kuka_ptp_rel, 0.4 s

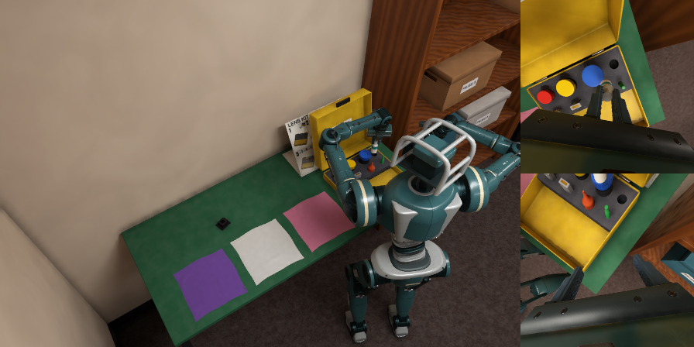R joints 79 62 -79 112 97 -70 -27, 445 -194 176, 12 42 -90, 96 -27 1, 90. L joints 100 12 -99 81 91 -79 58, 522 -4 190, 18 -3 -98, -20 -98 -1, 17. Torso joints 436. Base. Camera -903 611 1764, 64 -2 -77, -11 -99 -7

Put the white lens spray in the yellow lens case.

R: PTP_REL {A1 0.27, A2 -0.03, A3 0.15, A4 0.03, A5 0.20, A6 -0.32, A7 0.13}
L: PTP_REL {A1 -3.92, A2 -7.83, A3 -1.60, A4 -15.06, A5 -0.23, A6 2.71, A7 -6.84}
L: GRIP(12.3)
SET_torso({t1 -2.5})
